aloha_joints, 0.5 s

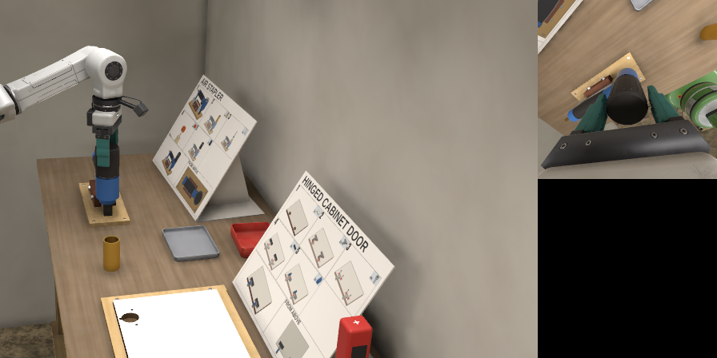R joints -76 46 59 86 -41 -109 -138, 753 287 175, 0 0 -100, -51 -86 0, 69. Torso joints 560. Base. Camera 243 -1468 909, 44 81 -39, 89 -45 7
[-1.323, 0.807, 1.030, 1.506, -0.711, -1.902, -2.413, 0.73, 0.560, 0.000, 0.000, 0.000]

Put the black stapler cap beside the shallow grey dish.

[-1.383, 0.962, 1.262, 1.472, -0.920, -1.763, -1.438, 0.73, 0.560, 0.000, 0.000, 0.000]
